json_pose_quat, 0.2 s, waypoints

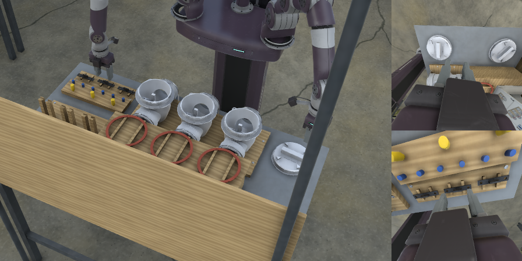R 257 -486 65, 0 1 -100, -2 -100 -1, 50. L 408 432 282, 0 0 -100, 99 -17 0, 30. Base. Camera 1574 491 1559, -61 -25 -76, -41 91 3
{"right": {"position": [0.257, -0.486, 0.065], "rotation": [0.006, -1.000, 0.010, 0.002], "gripper": 0.050}, "left": {"position": [0.408, 0.432, 0.282], "rotation": [0.000, -0.763, -0.646, -0.002], "gripper": 0.030}, "base": [0.000, 0.000, 0.000]}

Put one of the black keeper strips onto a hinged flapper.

{"right": {"rotation": [0.005, -1.000, 0.010, 0.001]}, "left": {"position": [0.408, 0.432, 0.283]}}
